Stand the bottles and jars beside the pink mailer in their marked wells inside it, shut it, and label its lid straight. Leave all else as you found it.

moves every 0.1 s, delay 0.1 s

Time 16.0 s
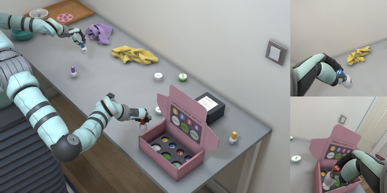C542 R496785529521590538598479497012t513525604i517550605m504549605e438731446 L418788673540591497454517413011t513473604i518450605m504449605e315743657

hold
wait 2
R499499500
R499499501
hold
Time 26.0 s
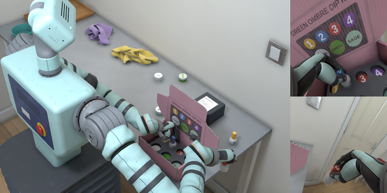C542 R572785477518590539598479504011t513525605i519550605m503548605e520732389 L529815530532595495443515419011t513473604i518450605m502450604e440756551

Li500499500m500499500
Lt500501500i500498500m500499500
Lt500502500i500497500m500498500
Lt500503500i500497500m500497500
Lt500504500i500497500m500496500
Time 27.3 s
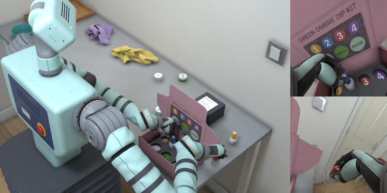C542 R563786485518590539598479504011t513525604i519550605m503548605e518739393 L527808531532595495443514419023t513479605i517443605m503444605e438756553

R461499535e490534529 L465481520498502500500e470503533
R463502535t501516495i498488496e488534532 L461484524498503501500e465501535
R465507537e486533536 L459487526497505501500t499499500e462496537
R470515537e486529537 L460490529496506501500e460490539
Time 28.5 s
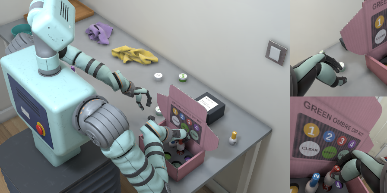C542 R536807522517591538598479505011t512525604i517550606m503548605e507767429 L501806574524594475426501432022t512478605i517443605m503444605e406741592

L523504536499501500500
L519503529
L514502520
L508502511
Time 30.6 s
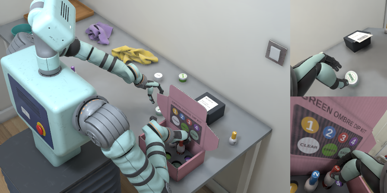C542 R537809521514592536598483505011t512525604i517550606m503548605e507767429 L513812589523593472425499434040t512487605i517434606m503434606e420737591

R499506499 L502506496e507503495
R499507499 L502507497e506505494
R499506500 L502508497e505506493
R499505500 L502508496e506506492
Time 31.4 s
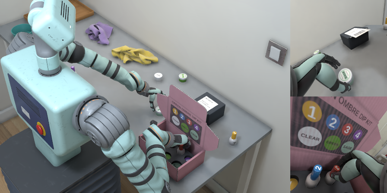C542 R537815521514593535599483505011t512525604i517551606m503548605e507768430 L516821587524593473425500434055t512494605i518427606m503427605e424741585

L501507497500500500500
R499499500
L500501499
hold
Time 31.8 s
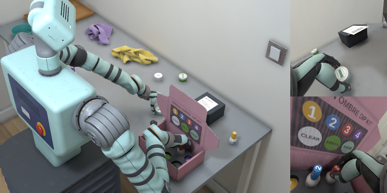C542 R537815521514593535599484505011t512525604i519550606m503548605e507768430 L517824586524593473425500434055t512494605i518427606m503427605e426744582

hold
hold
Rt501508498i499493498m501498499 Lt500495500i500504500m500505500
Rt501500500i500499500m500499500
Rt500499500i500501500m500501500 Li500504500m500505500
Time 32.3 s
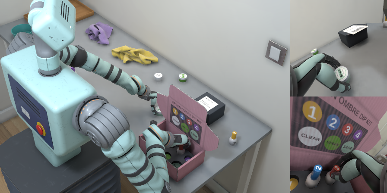C542 R537815521514593535599484505012t512525605i519551606m503548605e507768430 L517825586524593473425500434051t512493605i517428606m503429605e427744582

Rt500499500i500502500m500502500 Lt500496500i500505500m500505500
Rt500498500i500502500m500503500 Lt500496500m500505500
Rt500497500i500503500m500503500 Lt500496500i500505500m500505500
Rt500496500i500505500m500507500 Lt500496500i500505500m500505500
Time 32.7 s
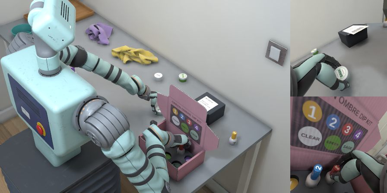C542 R537815521514593535599484505016t512523605i519553606m503551605e507768430 L517825586524593473425500434041t512488605i517434606m503435605e427744582

Rt500498500i499504500 Lt500501500i500506500m500499500
Rt500501500 Li500503500m500499500
Rm501501500 Lt501493499i500503499m500502499
Lt501486498i500506499m500505499
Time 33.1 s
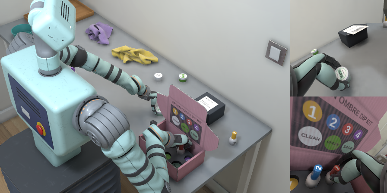C542 R537815521514593535599483505023t512521605i518557606m503557605e507768430 L517825586524593473425500434040t512489605i517438606m503435605e427744582

Lt501488498i500504499m500504499
R499493499i500499500 L499493499t500492499
R499482499 L498483498t500491499i500506499
R502474493 L492476493t501489499i500507499
R507472482e508492482 L484473484t501488498i500508498m500504499
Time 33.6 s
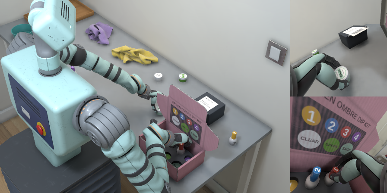C542 R537812521514593535599484505022t512522605i518557606m504557605e507768430 L517822586524593473425500434037t513487604i518437605m503436605e425743584

R512474471e511487472 L477471475t501486498i499509498m500505499
R517476462e511483464 L471471469t501485497i499510498
R520477457e512478460 L467473466500501500500t501484497m500506499
R521477457e512473460 L464478464499503500500
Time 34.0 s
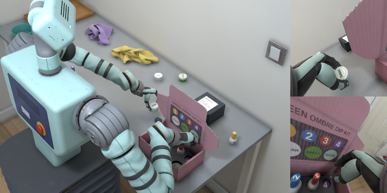C542 R542801509514593535599484505022t512522605i518556606m504557605e511762418 L507810576524593474425501434037t513486604i517438605m503437605e412741590

R523476459500499500500e514467460 L471481460499505500500
R526474462500496500500e517457461 L485482455499506501500
R529469471500493500500e520452468 L500481453499506501500
R532463483501492500500e522451479 L513477454500506501500
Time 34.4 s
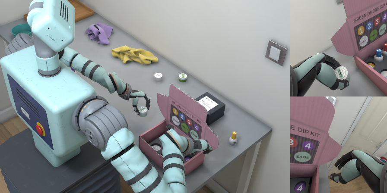C542 R552790491513592536598484508022t512522605i518556606m504557605e517747399 L496801559523593472421501438036t513486604i517437605m503437605e404743591

R533460493501492500500e523453489 L521477456500506500500
R532458499501492499500e521454495 L525475457500507500500
R529458502501493499500 L527476459500507500500
R526458503501493500500 L528478459499506500500e542495481
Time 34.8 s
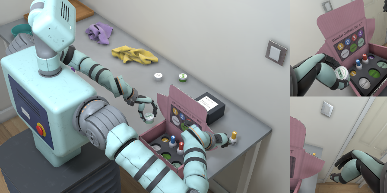C542 R567774487508592538597483520022t512522605i518556606m504557605e527726393 L505792539519593470416500446036t513486604i517437605m503437605e418744586

R521465502501494500500 L529483459499506500500e542494477
R515475501501496500500 L530489458500506500500e540496473
R509484501 L531499459500506499500e536498468
R504491500500499500500 L530512462500506499500e530502465
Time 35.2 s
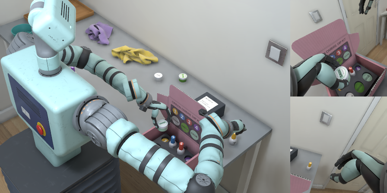C542 R577760488505591540595483528022t512522605i518556606m504557605e531712393 L518785521516593468411499454036t513486604i517437605m503437605e436742576

R501495501500499499500 L525525468500506499500e522505466
L518538476500506499500e515508468
R498498500 L512544485500506499500e508510472
L506545492500505499500e504510476
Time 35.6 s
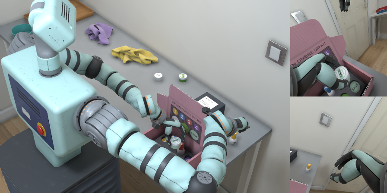C542 R579758488505591540594483529022t512522605i518556606m504557605e532711394 L530796506513594467407499462036t513486604i517437605m503437605e447744561

L502539496499504499500
L500528499499503499500
L499518501500502499500
L498509501
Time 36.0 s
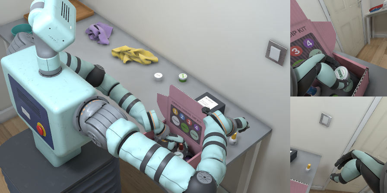C542 R578758488505591540594483529022t512522605i518556606m504557605e532711394 L532813503511593465405499469036t513486604i517437605m503437605e448748553

L498503501
hold
hold
hold
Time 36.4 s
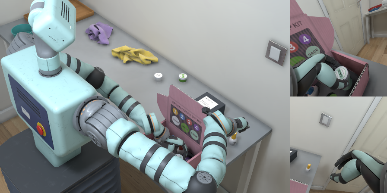C542 R578758488505591540594483529022t512522605i518556606m504557605e532711394 L532816504511593466405500469036t513486604i517437605m503437605e447748551

hold
L499499501t500484497m501506498
R497498501 L498499501
L498498501
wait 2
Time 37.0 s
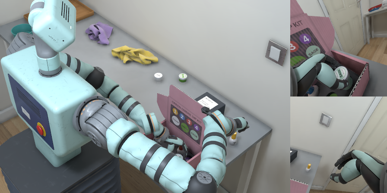C542 R578758488505591540594483529022t512522605i518556606m504557605e532711394 L532816504511593466405500469036t512486604i517438605m503437605e447749552

hold
L497501500501500500500
L496504499502500501500
L497505499
L498505500
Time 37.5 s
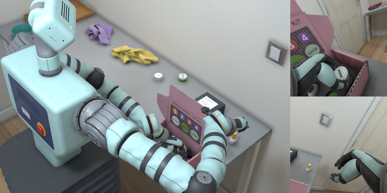C542 R578758489505591540594483529022t512522605i518556606m504557605e532711394 L531817504510594467405500469036t512486604i517438605m503437605e447749551

L498506500
L498506500
L499506501
L499504500
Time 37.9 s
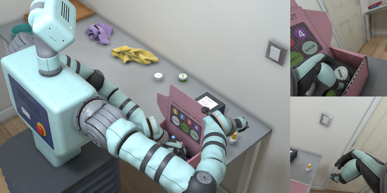C542 R578758489505591540594483529022t512522605i518556606m504557605e532711394 L531821504510594467405500470036t512486604i517438605m503437605e447750549

L498502500
L498500500
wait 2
Lt501492499i500505499m500503499
Lt500501500i500501500m500501500
Li500499500m500499500
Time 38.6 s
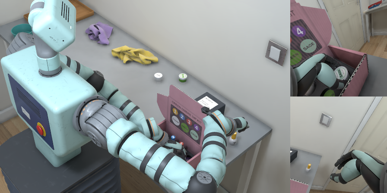C542 R578758489505591540594483529022t512522605i518556606m504557605e532711394 L531822504510594467405500469038t512487604i518437605m503436605e447750548

Lt500501500i500498500m500498500
Lt500501500i500497500m500497500
Lt500502500i500497500m500497500
Lt500503500i500497500m500497500
L499499500i500497500
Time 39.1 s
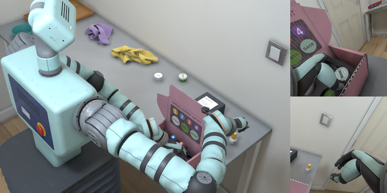C542 R578758489505591540594483529022t512522605i518556606m504557605e532711394 L531822504510594467405500469042t512489604i518434605m503433605e447750548

Lt501501500
hold
L498492500i500499500
L498482500e502494511
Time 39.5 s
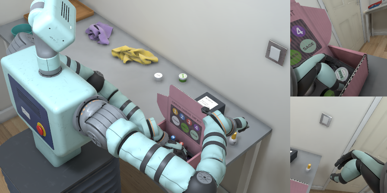C542 R578758489505591540594483529022t512522605i518556606m504557605e532711394 L531822504510594467405500469047t512491604i518432605m503432605e447750548

L498471501e502491517
L498462502e501489520
L494457507500499500500e499488525
L487456515500498500500e494487532
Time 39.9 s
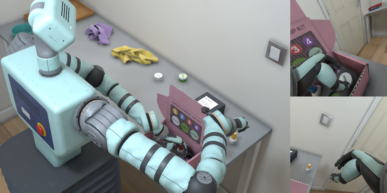C542 R578758489505591540594483529022t512522605i518556606m504557605e532711394 L531811504510594467405500469047t513491604i518431605m503431605e447747555

L481458523500495500500e488489534
L478462529500491500500e483493532
L475467533500489501500e480495529
L474471535501488501500e479496527
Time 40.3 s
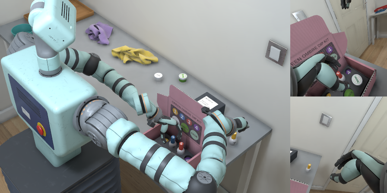C542 R578758489505591540594483529022t512522605i518556606m504557605e532711394 L524793514514594468408500462047t513491604i518431605m503431605e442743569

L474474537501487501500e478495525
L474476538501487502500e477494524
L475476539501487502500e477492523
L476477541501487501500e477491522
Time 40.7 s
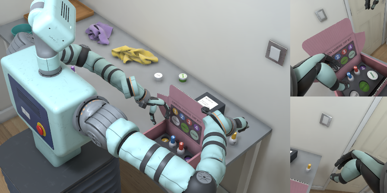C542 R578758489505591540594483529022t512522605i518556606m504557605e532711394 L513781530518594472416500445047t513491604i518431605m503431605e431741581

L478478543501487501500e477489521
L482478544501487501500e479486519
L489478545501487501500e484483517
L497479547501487501500
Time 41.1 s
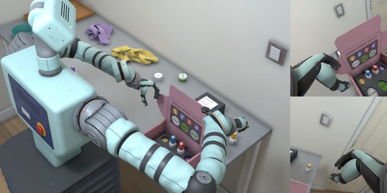C542 R578758489505591540594482529022t512522605i518556606m504557605e532711394 L504772548522595477429500430047t513491604i518431605m503431605e421736590

L503479547501487501500
L508479547501487501500
L511480546501487501500
L512480546501487501500
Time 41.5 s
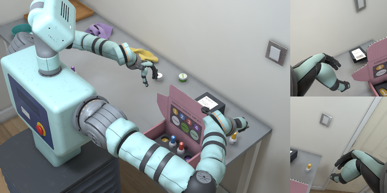C542 R578758489505591540594483529022t512522605i518556606m504557605e532711394 L506763569524595483444499417047t513491604i518431605m503431605e417728596

L512479546501487501500
L512479545501487500500
L511480543501489500500
L511482541501491500500
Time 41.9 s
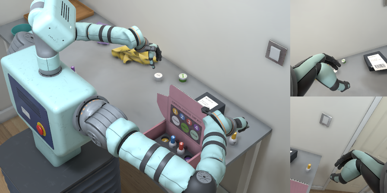C542 R578758489505591540594483529022t512522605i518556606m504557605e532711394 L512755589526596488461499408047t513491604i518431605m503431605e420722597

L509484534501494500500
L506488524
L503493514501499499500
L500495507
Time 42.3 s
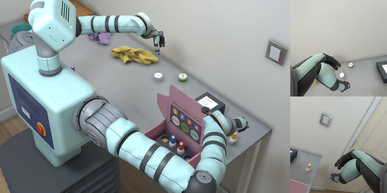C542 R578758489505591540594483529022t512522605i518556606m504557605e532711394 L516749604526596491469499405047t513491604i518431605m503431605e424717597

L499497503
hold
hold
hold
hold
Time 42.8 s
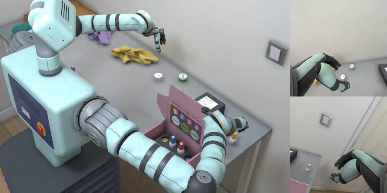C542 R578758489505591540594483529022t512522605i518556606m504557605e531711394 L517748606527596491470500405047t513491604i518431605m503431605e424717597

R498499500 L498500500
R498503500e500508501 L498504500e501506500
R499509500e500515501 L498510500e502515500
R499515500e501520501 L499516500e503523501
R499519501e501524501 L500519501e503527501
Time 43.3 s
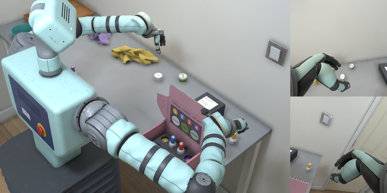C542 R578760488505591540594482529022t512522605i518556606m504557605e531714394 L517750606527596491470500405047t513491604i518431605m503431605e424720597

R499523501500500501500e501527501 L499523501500500501500e503530501
R499525500e500528501 L499525500e502531501
R498522500e501525500 L498523500e502529502
R498518500e501521500 L498519500e502526503
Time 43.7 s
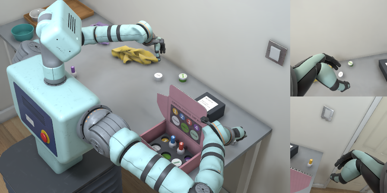C542 R578771489504592540594484529022t512522605i518556606m504557605e532725394 L517762606526596491470499405047t513491604i518431605m503431605e425733598

R498517500e502520501 L498518500e502526503
R498519500e502521501 L499519500e503526503
R499520500e502522501 L499520500e503527503
R499520500e502522501 L499520500e503527503
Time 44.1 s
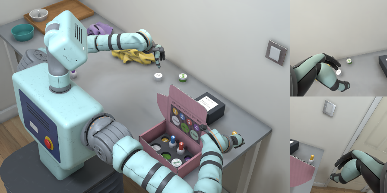C542 R578781489504592540594484529022t512522605i518556606m504557605e532734394 L517771606526596491470500405047t513491604i518431605m503431605e425744599

R499519500e502520501 L499519500e503526504
R499518500e502519501 L498519500e503525504
R498517500e502518501 L498518500e503524504
R498517500e502519501 L499517500e503524504
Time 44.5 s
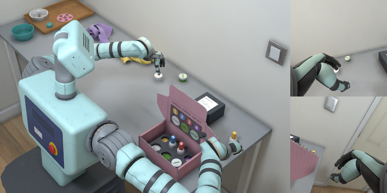C542 R578790489504592540594484529022t512522605i518556606m504557605e533743394 L517781606526596491470500405047t513491604i518431605m503431605e426756601

R499518499e502520501 L499518500e504525504
R499518499e502520501 L498518500e503525505
R498518500e502520501 L498518500499500500500e503525505
R498518500e502520501 L499518500e504525505
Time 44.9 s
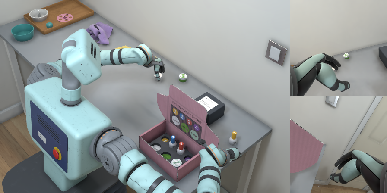C542 R578799489504592540594484529022t512522605i518556606m504557605e533751393 L517789606526596491470500405047t513491604i518431605m503431605e427767603

R498517500e502521501 L499517499e505525506
R499517500e501523501 L498517499e505526506
R499514500e501523500 L498514500e505524507
R498509499e500521499 L499509500501500499500e506520508
